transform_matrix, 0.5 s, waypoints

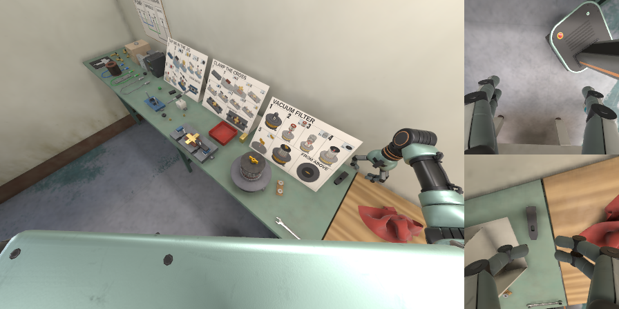R 443 -565 983, 0 1 -100, -78 -63 0, 36, tips 0 -27 130, 12 26 131, -12 26 131. L 108 329 833, 0 0 -100, -64 -77 0, 126, tips 0 75 145, 12 -74 147, -12 -74 147. Base. Camera 121 1 1609, 54 2 -84, 3 -100 0
right matrix: 0.632 -0.775 -0.003 0.443 -0.775 -0.632 0.008 -0.565 -0.008 -0.002 -1.000 0.983; gripper: 0.036; thumb: 0.000 -0.027 0.130; index: 0.012 0.026 0.131; middle: -0.012 0.026 0.131
left matrix: 0.766 -0.642 -0.001 0.108 -0.642 -0.766 0.000 0.329 0.000 0.000 -1.000 0.833; gripper: 0.126; thumb: 0.000 0.075 0.145; index: 0.012 -0.074 0.147; middle: -0.012 -0.074 0.147
base: 0.000 0.000 0.000

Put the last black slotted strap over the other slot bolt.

right matrix: 0.632 -0.775 0.005 0.466 -0.775 -0.632 -0.004 -0.552 0.006 -0.002 -1.000 0.858; index: 0.012 0.027 0.131; middle: -0.012 0.027 0.130
left matrix: 0.766 -0.642 -0.001 0.109 -0.642 -0.766 -0.001 0.330 0.000 0.001 -1.000 0.832
